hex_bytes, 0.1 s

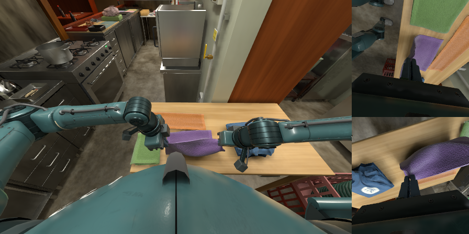R 192 438 243, -13 91 39, -99 -14 0, 4. L -43 420 229, 26 96 8, -2 -8 100, 2. Base. Head 0 49. Camera 1427, 0 75 66, 100 0 0

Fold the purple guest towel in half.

8707F3820801822804F338147A684E8227FF800FDD800800800800800
